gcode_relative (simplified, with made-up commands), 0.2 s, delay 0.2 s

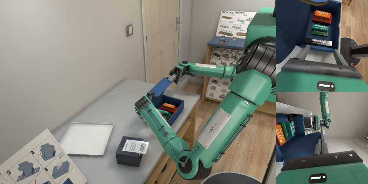R 540 -94 1023, 3 100 -1, -23 1 97, 2. L 519 121 899, -1 -61 -79, -100 2 0, 85. Base. Camera 59 956 1649, 49 -71 -52, -85 -53 -7

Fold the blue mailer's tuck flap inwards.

T1 G91 G1 X-0.1 Y-0.5 Z1.6 A-0.1 B2.4 C-0.1 S21.8
